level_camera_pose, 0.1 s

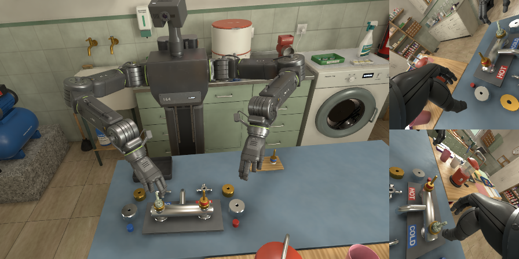R -154 576 512, -1 100 0, 71 0 -70, 43, tips 13 11 104, 20 67 106, 6 67 105, -8 34 55, -18 33 50. L 133 548 548, 0 100 0, 41 0 91, 50, tips 13 -8 105, 20 -70 105, 5 -70 105, -9 -34 55, -19 -34 49. Base. Camera 735, -3 57 82, 100 6 0
R461644378499600500571500430043t500500500i500500500m500500500r500500500l500500500 L533637387500600500541500591050t500500500i500500500m500500500r500500500l500500500 B500500500

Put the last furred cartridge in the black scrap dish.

R461650378499600500571500430035t499504500i500495500m500495500 Ll500500499
